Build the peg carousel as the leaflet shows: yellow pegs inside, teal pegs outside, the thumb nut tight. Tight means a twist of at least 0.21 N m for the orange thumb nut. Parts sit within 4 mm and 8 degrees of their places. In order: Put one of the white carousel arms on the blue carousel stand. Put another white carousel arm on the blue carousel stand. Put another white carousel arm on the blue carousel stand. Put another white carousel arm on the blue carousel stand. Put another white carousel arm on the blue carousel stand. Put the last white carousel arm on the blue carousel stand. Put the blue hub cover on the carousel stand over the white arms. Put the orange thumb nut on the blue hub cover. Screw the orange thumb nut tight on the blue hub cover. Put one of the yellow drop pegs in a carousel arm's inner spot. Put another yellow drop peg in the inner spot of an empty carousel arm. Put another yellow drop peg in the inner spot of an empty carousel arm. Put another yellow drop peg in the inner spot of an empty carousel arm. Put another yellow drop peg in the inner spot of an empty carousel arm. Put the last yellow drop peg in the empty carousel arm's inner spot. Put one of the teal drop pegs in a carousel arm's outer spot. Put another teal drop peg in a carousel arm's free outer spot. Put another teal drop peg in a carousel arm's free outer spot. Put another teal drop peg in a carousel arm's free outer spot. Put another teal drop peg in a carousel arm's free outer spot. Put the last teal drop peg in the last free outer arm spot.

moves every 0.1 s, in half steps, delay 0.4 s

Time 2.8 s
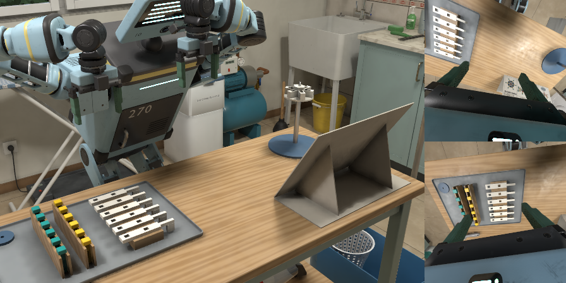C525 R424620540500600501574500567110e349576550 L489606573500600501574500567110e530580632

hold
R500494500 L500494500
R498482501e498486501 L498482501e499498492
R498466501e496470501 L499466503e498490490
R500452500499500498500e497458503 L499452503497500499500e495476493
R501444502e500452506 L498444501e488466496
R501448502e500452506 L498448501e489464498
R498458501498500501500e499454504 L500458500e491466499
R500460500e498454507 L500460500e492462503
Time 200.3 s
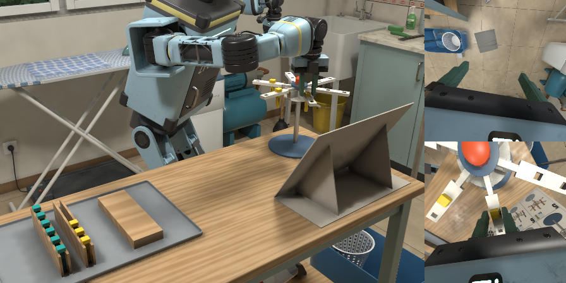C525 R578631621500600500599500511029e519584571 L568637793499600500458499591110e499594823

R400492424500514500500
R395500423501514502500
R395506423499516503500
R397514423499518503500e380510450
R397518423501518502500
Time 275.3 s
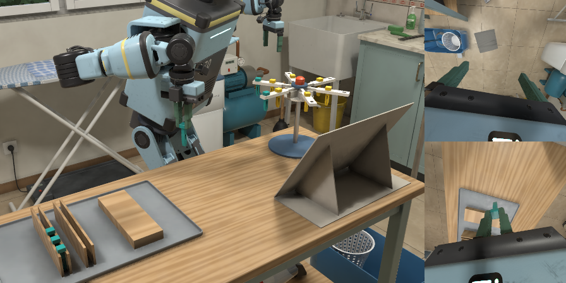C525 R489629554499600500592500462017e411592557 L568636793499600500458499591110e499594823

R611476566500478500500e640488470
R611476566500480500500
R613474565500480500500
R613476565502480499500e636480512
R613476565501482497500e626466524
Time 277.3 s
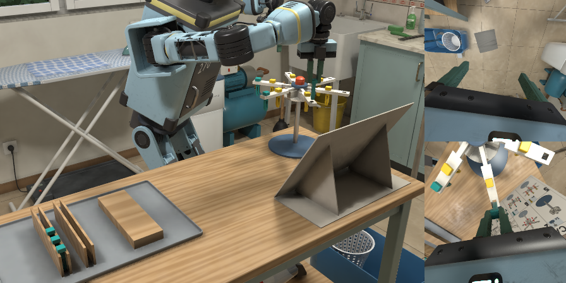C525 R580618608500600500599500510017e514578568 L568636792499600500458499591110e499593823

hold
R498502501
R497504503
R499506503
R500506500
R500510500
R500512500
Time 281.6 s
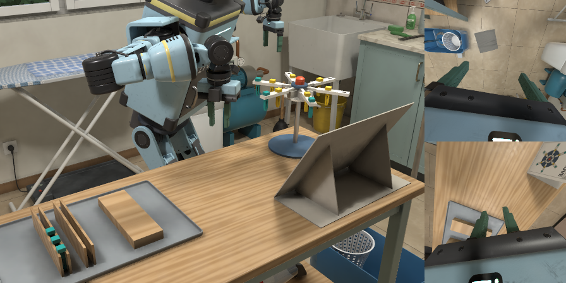C525 R499635555500600500594500466030e422592551 L568636793499600500458500591110e498593823

R391522429499522503500e437508555 Le502504499
R391522429498522501500e445506554
R392522431498520501500e456506548
R392520431498520501505e467502538
R391524429501520502500e478502527
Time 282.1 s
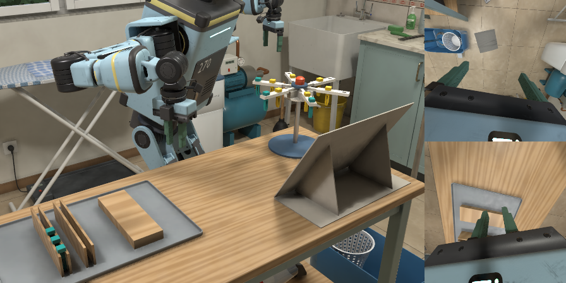C525 R466642534500600500584500446030e399596567 L568637792499600500458499591110e498594823

R393522429500520500500e485502518
R391524429498520501497e491502512
R391522429498518501500e497498503
R392524431499516503500e507504491
R395526430498516501500e515506482
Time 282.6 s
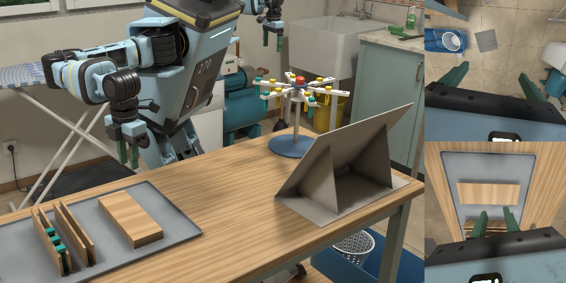C525 R437648515501600501572500431035e391597576 L568636793500600500458500591110e499594823

R401538432498514501500e522506473
R406548436498512501500e530506461
R428562450499510503500e534512460
R456568467499508503500e531518467
R480558482
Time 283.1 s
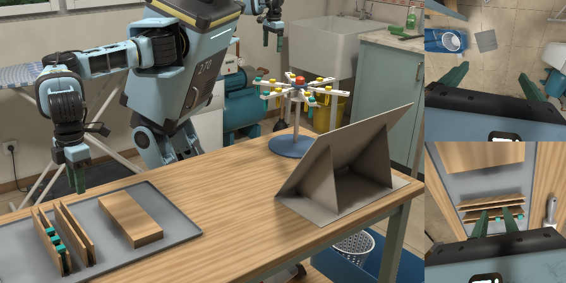C525 R409656497501600501561500421032e393598574 L568636793500600500458500591110e499594823

R495542491498502501500
R501524497
hold
R504502499
R502500499
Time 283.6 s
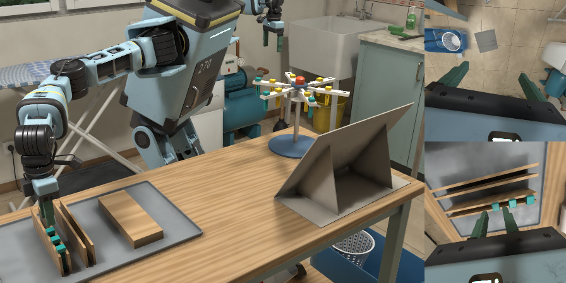C525 R400671490500600500557500418032e400602567 L568636793499600500458500591110e499594823

hold
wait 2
R500508500
R499518498
R499520498
R502518499
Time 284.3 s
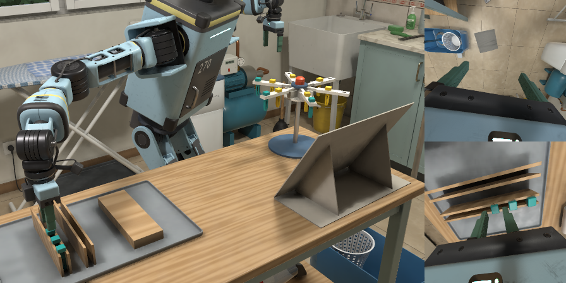C525 R400671490500600500557500418032e400602567 L568636793499600500458499591110e499594823

R500516500
R500514500500500500477
R500510500
hold
hold
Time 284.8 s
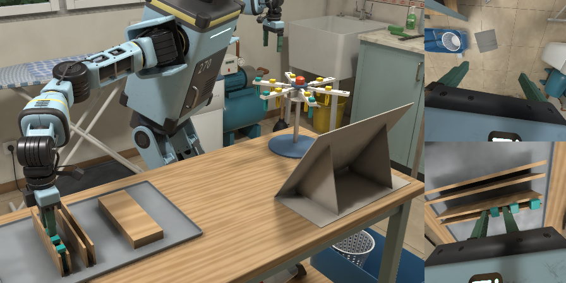C525 R400676490500600500557500418032e401603566 L568637793499600500458500591110e499594823

hold
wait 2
R500476500
R500446500
R501416502e484478514
R509398507500498500500e481480518
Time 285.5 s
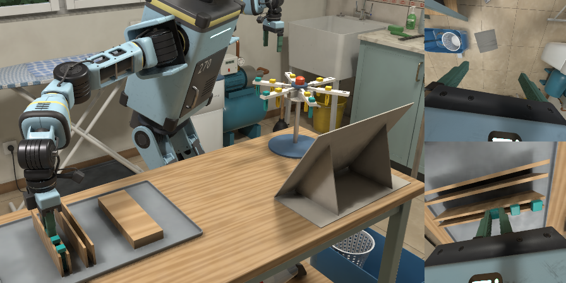C525 R400677490500600500557500418017e401604565 L568637793499600500458500591110e499594823

R531398527500494500500
R557408550500492500500
R576428568500490500500e461486544
R588448576502490499500e470498539
R594460581502488499500e476498532
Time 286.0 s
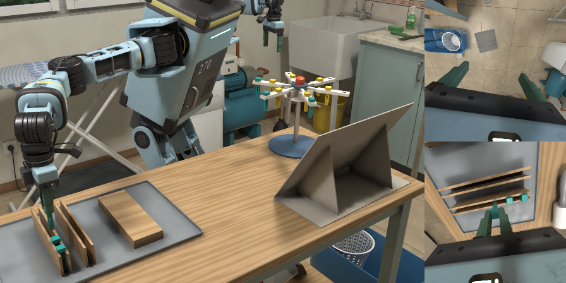C525 R404653494500600499559500420017e396598570 L568636792499600500458499591110e499594823

R596466582502488499500e483498523
R596468582502488499500e487488517
R597468584502486499500e495474508
R597468584503484497500
R597470584503484497500e504478494
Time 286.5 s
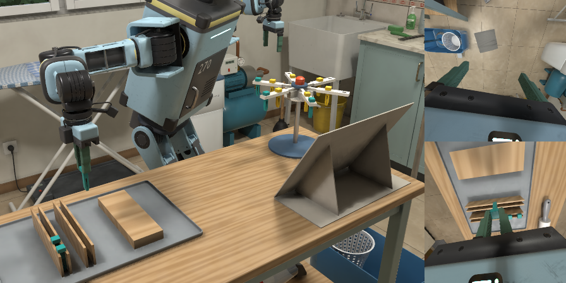C525 R428640515499600499567500426017e388596580 L568636793499600500458499591110e499594823

R597470584502484499500e513472483
R597470584502484499500e521480471
R597468584502484499500e532494459
R597470586502484499500e542502446
R597470586502482499500e555504435
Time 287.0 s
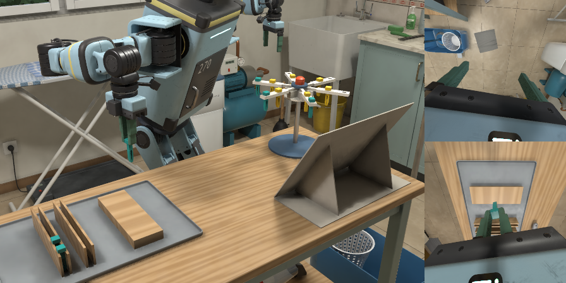C525 R453631537499600499577500436017e388589580 L568636793499600500458499591110e499594823

R599468583503482497500
R597468584504482499500
R597468586502482499500
R597470584502482499500
R595470584502482499500
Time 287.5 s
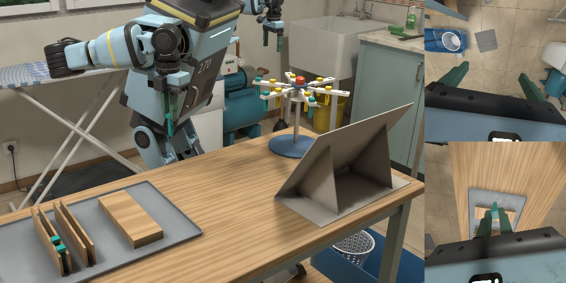C525 R478622560500600499586500449017e401588565 L568636793499600500458499591110e499594823

R596470586502482499500e667502443
R594470587502482499500
R590470588502482499500e663476485
R588474594502482499500e649452505
R585480597502482499500e633440519
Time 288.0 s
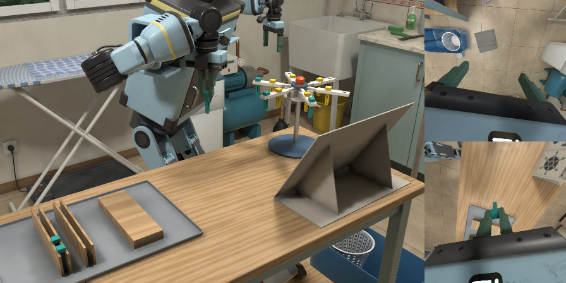C525 R501615580500600500593500463017e438590545 L568636792499600500458499591110e499594823

R581484600502482499500e623434534
R577490604502482499500e621444545
R571494606501484497500e621462556
R568498609501484497500e617474564
R567500612502484499500e611474576
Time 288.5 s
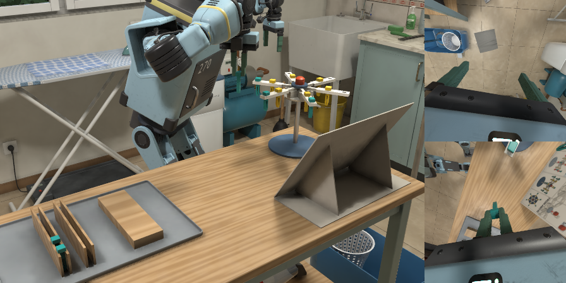C525 R526608608499600499598501480017e478577548 L568637793499600500458499591110e499594823

R565502613502484499500
R565498613501486497500
R567502612502486499500
R567500612502486499500
R566500610504488499500
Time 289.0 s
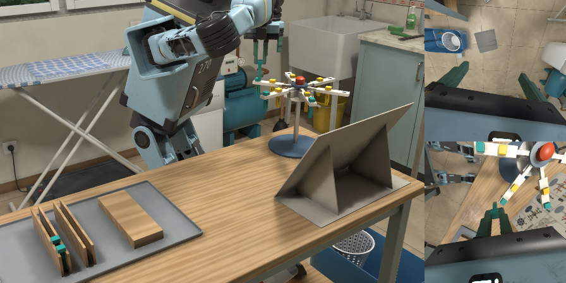C525 R543608638499600499600501495017e509569567 L568636793499600500458499591110e499594823

R564500611503488497500
R566504610501490497500e545492611
R565508606501490497500
R553522587502492499500
R540534562502494499500
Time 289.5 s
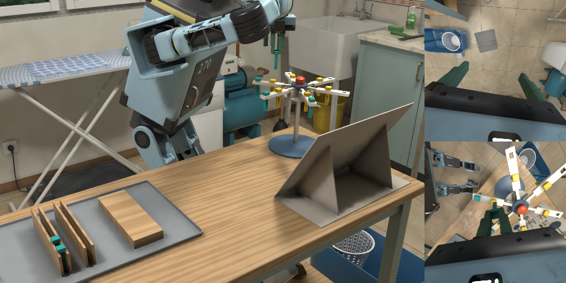C525 R560608668499600500600501506017e529567595 L568636793499600500458499591110e499594823

R522540530
R510538509
R504522499
R501510497
hold
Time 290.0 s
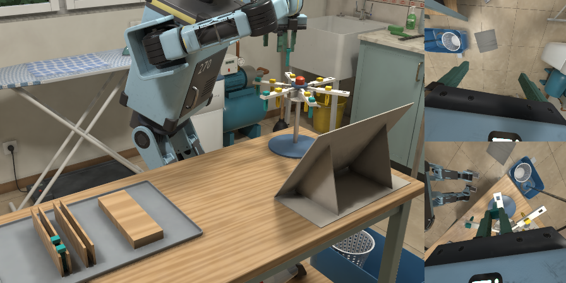C525 R570615685499600499599501511017e536569617 L568637793499600500458499591110e499594823

hold
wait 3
R506502498
R509506497
R506508500
R503508501
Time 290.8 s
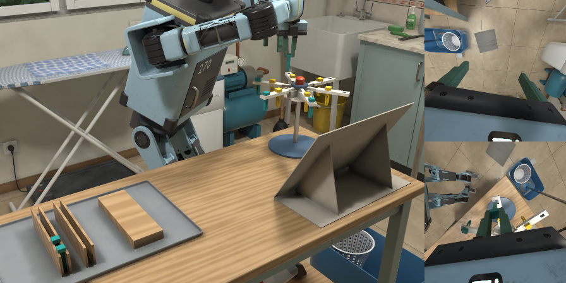C525 R571618685500600500599500511017e537571616 L568636793499600500458500591110e499594823

R500510500
R500512500
R500508500
R500504500
hold
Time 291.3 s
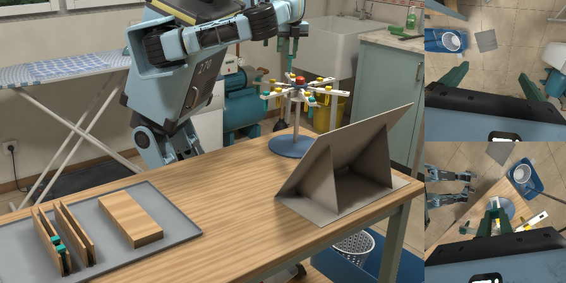C525 R572619685500600500599500511017e537572616 L568637793499600500458500591110e499594823

hold
R500514500
R500528500
R500540500
R500540500
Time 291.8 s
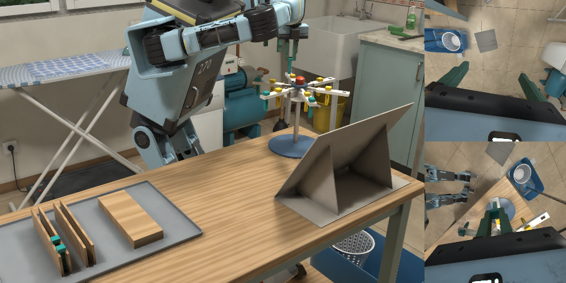C525 R572621685500600500599500511017e537573616 L568636793499600500458500591110e499594823

R500538500
R500530500
R500520500
R500512500500500500514
R499506498500500500512
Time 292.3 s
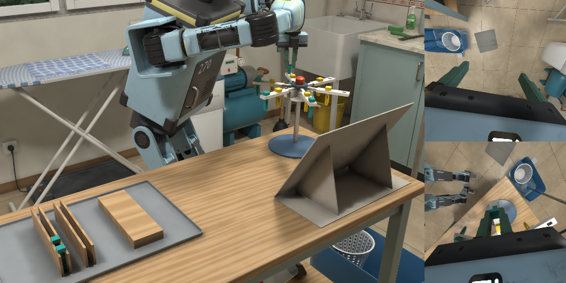C525 R572631685499600500599501511017e538578615 L568636793499600500458499591110e499594823

hold
R500500500
hold
hold
hold
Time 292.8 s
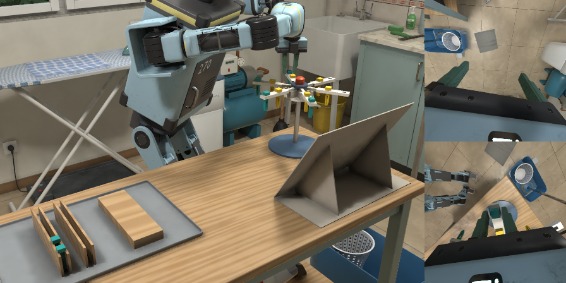C525 R572633685500600500599500511029e539579615 L568636793499600500458500591110e499594823

R500480500
R500460500
R500452500
R500458500
R500474500
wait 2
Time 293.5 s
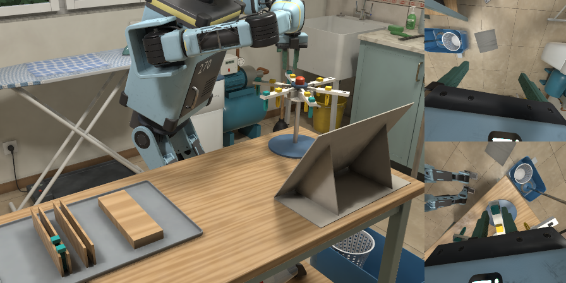C525 R572627685500600500599500511029e538576615 L568636793499600500458500591110e499594823

hold
B502498505
B506492519
B512485537
B517480548
B517479549
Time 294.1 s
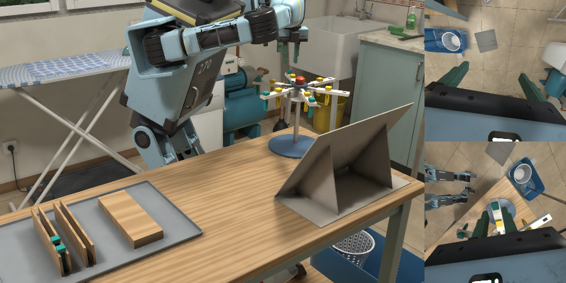C525 R572623685500600500599500511029e538574615 L568637793499600500458500591110e498594823

B513483539
B507491522
hold
hold
hold
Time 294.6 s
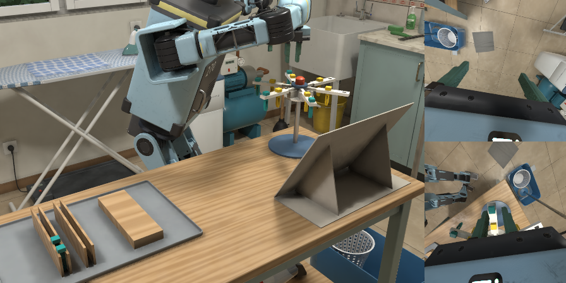C525 R575624688499600500596500526029e552574615 L554636794499600500445499583110e480594814

hold
hold
hold
hold
R495476493500502500500
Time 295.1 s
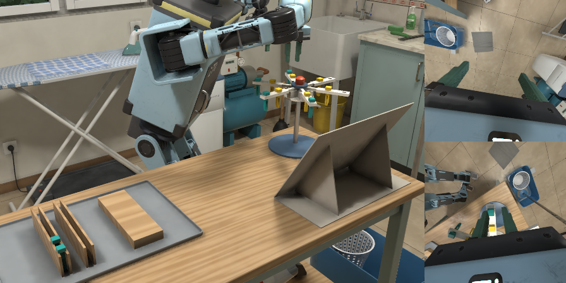C525 R575623689500600500596500528029e553574615 L553637795499600500444500583110e479594813

R491452480500504500500
R475444449500506500500
R459452423500508500500
R450466399500510500500
R444484388500510500500
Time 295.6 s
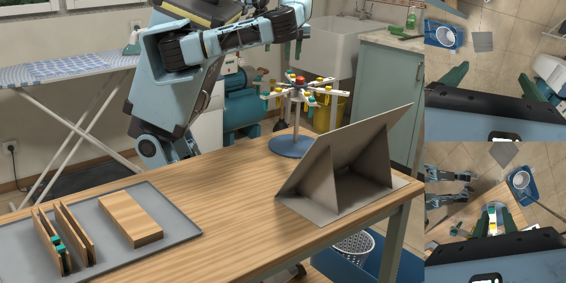C525 R573617686500600500597500526029e552572613 L553637795499600500444500583110e479594813

R441494385499512503500
R440500383499514503500
R440502383499514503500e447504385
R440502383498514501500e435502386
R440500383498516501500
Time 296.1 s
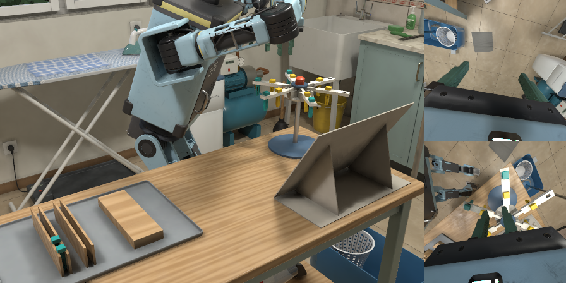C525 R559611658500600500599500516029e546568586 L553637794499600500444500583110e479594813

R440500383499516503500
R440502383501516502500
R440502383500518500500e388522405
R440502383498518501500e377522415
R440500383499518503504e366528426
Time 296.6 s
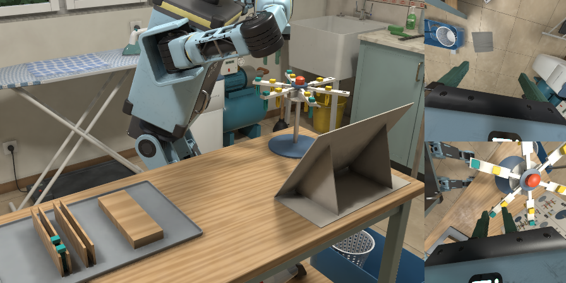C525 R545611630500600500600500503029e528571556 L553637795499600500444500583110e479594813

R440500382499518503500
R440500382499520503497
R440500383498520501500
R440502383498520501500
R438504384498520501500
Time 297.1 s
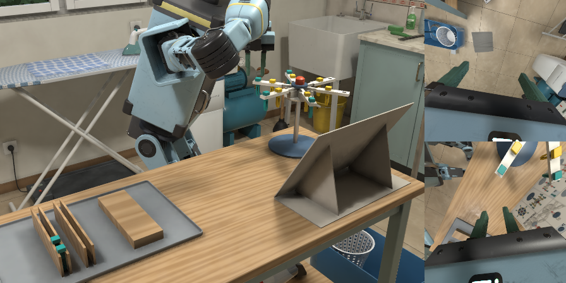C525 R528611596500600501599500485032e494578533 L553637795499600500444500583110e479594813

R435506386499520503500
R427510388499518503500
R421516395498518501500
R415522401498520501500e364514558
R409528410498520501500e366484577
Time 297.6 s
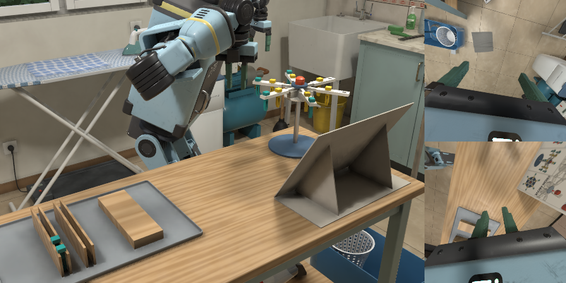C525 R513611568500600501595500469030e454590531 L553637795499600500444500583110e479594813

R405532416498520501500e372458592
R401534421496520501500e388440601
R398536425496518501500e411436601
R398538425498518501504e435462584
R398538425498518501500e453494564
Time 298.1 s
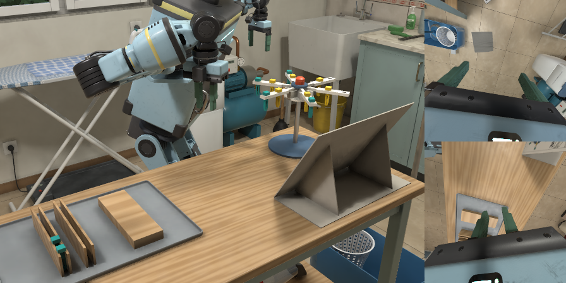C525 R491618543500600501588501452030e418589548 L553636794499600500444500583110e479594813

R398540426498518501497e467510548
R397542427498518501500e475514537
R399540428498518501500e482514526
R399540428500516500500e488512515
R399540428500514500500e497512503
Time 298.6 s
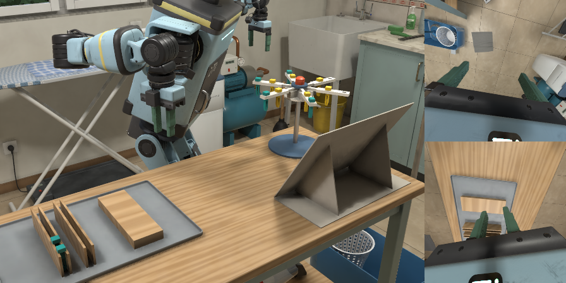C525 R464628523500600501579500438034e401582569 L553637795499600500444499583110e479594813

R398542426498514501500e501516496
R398542426498514501500e506518487
R401542428498514501500e513520476
R402546430499514503500e518522468
R407556432501512502500e525528459
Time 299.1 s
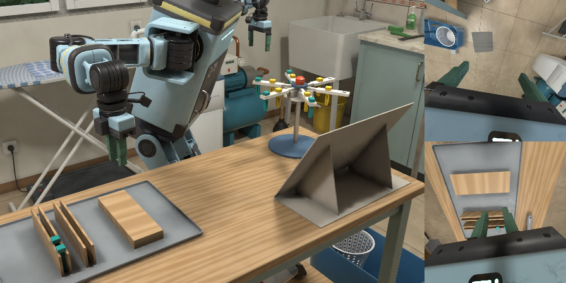C525 R437639504500600500569500427031e399586572 L553637795499600500444500583110e479594813

R415568437500510500500
R436576453498508501500
R459576470499506503500
R481562483499504503500
R497544492
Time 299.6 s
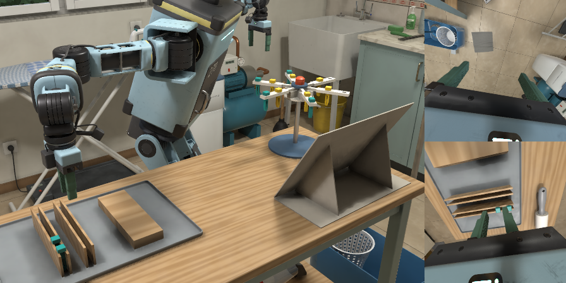C525 R411653486501600501560500420031e404593563 L553636795499600500444500583110e479594813

R503524497
R502510499
hold
hold
hold
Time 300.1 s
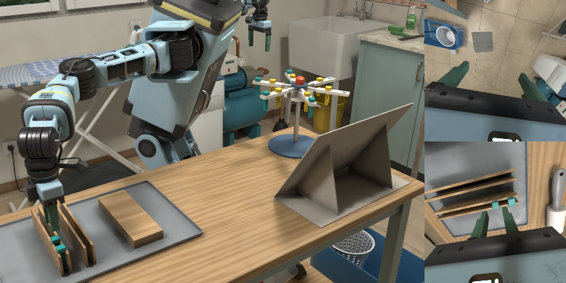C525 R406667482500600500557500418031e408599558 L553636795499600500444500583110e479594813

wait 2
R500508500
R498518501
R498524501
R500526500
R500528500
R500528500e504522499
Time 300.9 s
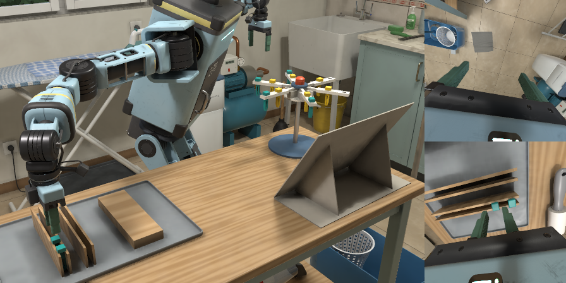C525 R406669482500600500557500418031e408600558 L553637795499600500444499583110e479594813

R500522500
R500516500
R500508500500502500500
hold
hold
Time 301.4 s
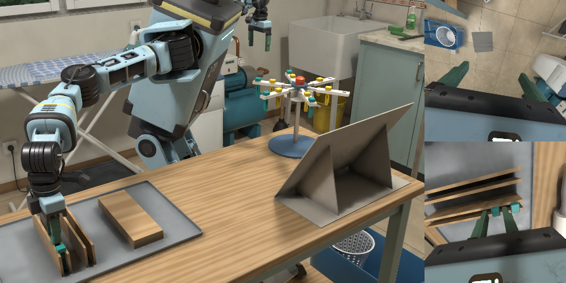C525 R406676482500600500557500418031e409604558 L553636795499600500444500583110e479594813

R500500500500500500478
hold
R500502500
hold
hold
hold
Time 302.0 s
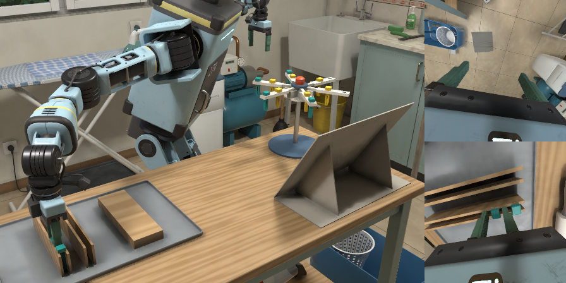C525 R405677482500600500556500417018e409605557 L553636795499600500444499583110e479594813

R500474500
R500444500
R503412503
R512396509500502500500e484452514
R537398527500504500500e475454530
R566412546500508500500e468458541
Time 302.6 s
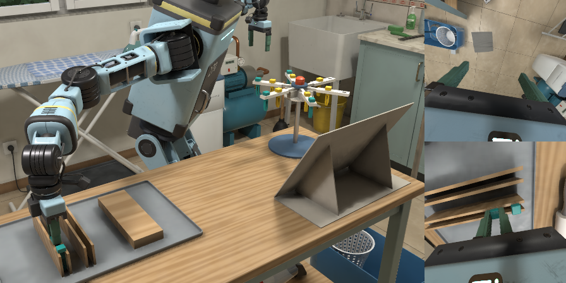C525 R405671482500600500556500417017e408601558 L553636794499600500444499583110e479594813

R586434560501510497500e470466545
R599452568501510497500e475476541
R606466574502512499500e481482535
R607470576502514499500e487484524
R606474574501514497500e493486515
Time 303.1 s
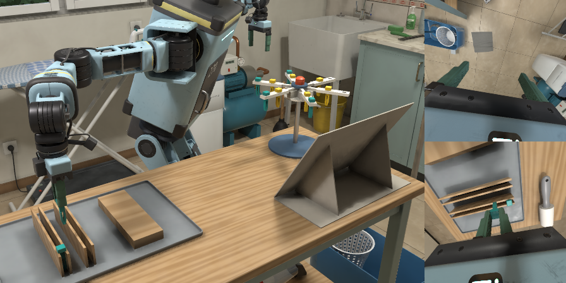C525 R415649489499600499553500415017e401589567 L553636795500600500444500583110e479594813

R606474574501514497500e498488505
R607474576501514497500e506488493
R607474576501514497500e512488485
R609474575501516497500e518488474
R609472575502518499500e526488461
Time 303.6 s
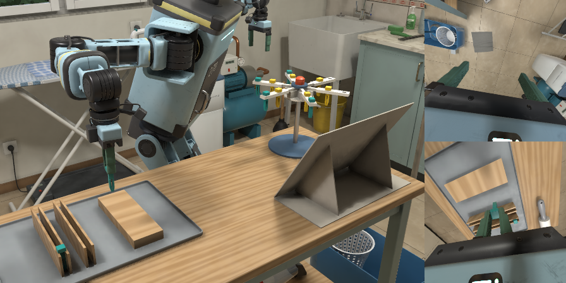C525 R443640509499600499543500410017e398585573 L553636795499600500444499583110e479594813

R609472575502518499500e535490449
R607474576501516497500e544492441
R607474576501516497500e556494433
R609474575502518499500e574494422
R609474575504518499500e590504416
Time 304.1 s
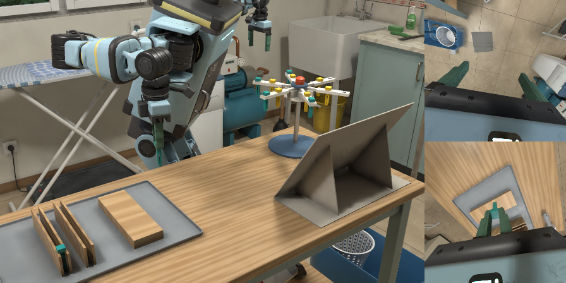C525 R474631531499600499527499404017e404581565 L553636795499600500444499583110e479594813

R607472576503518497500e609516413
R602474574501518497500e625528416
R598476570502516499500e642538422
R595478567502516499500
R592476566502516499500
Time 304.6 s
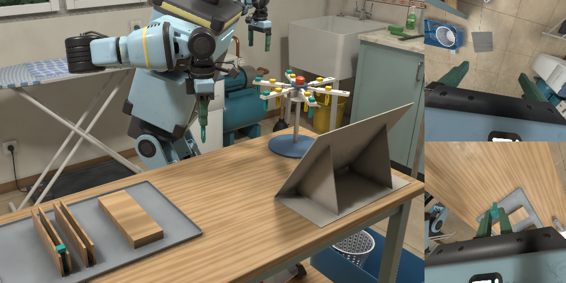C525 R499625549500600500513500401017e426581544 L553637795499600500444499583110e479594813

R595476567502518499500e679544477
R601474572502518499500e671516497
R604472575500516500500e654478514
R603474577500516500500e636454527
R603472577502516499500e613436535
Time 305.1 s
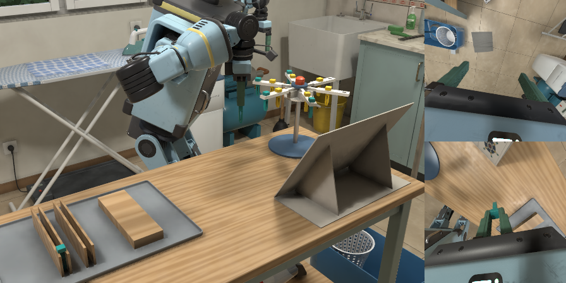C525 R527617569500600500496500400017e469594529 L553636794499600500444499583110e479594813

R604474575502516499500e600422546
R606476574501516497500e590420554
R606480574501514497500e592440564
R607484576501514497500e591452573
R607488578501514497500e585454582
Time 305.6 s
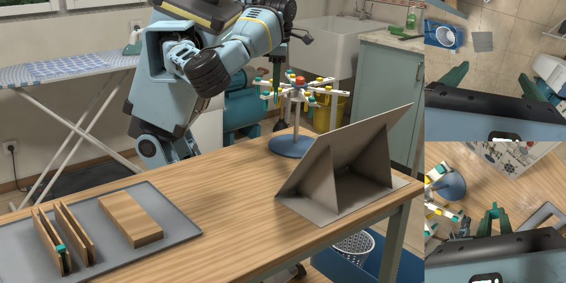C525 R555610590499600500481500402017e505581537 L553636795499600500444499583110e479594813

R607494576502512499500
R609496575501512497500
R608502573501510497500
R606506574502510499500
R595518567502508499500
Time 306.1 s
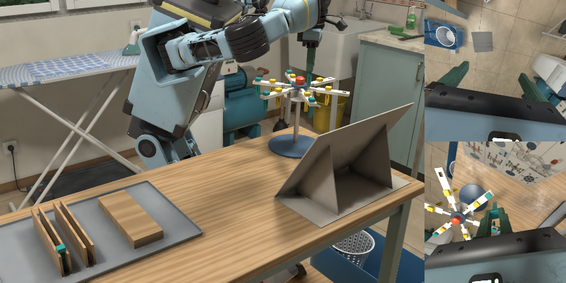C525 R583605610499600499468499405017e529568558 L553637795499600500444499583110e479594813

R578534555501506497500
R550542533
R523542511
R508532497
R501520496
